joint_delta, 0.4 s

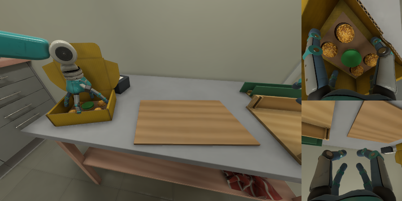R joints 33 78 -47 120 58 -32 -22, 489 -289 189, 63 44 -64, -4 84 54, 38, tips 0 -26 123, 25 0 123, 0 26 123, -26 0 123. L joints 38 67 -55 97 73 -75 60, 418 405 44, -1 0 -100, -91 -42 1, 115, tips 0 65 125, 87 0 115, 0 -64 124, -83 0 118. Torso joints 510. Base. Head 17 35. Camera 160 26 320, 78 24 -58, 30 -96 0

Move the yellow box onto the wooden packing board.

R500500500500500500500501t500500500i499500499m500500500r500500499 L513522515526522475507507t500503499i500500500m500496499r496500497 B500500500
